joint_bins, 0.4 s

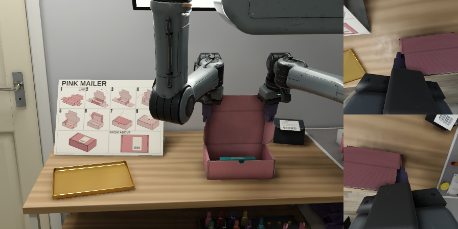R joints 2 4 -28 99 26 -84 -16, 461 -111 190, 27 1 -96, 30 -95 7, 2. L joints 2 3 -28 98 24 -84 -16, 466 106 190, 27 -2 -96, -33 -94 -7, 2. Torso joints 741. Base. Camera -871 299 655, 95 -5 -32, -5 -100 0

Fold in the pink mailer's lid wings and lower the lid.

121 135 111 133 155 147 158 0 119 130 114 133 166 149 142 1 128 128 128 128
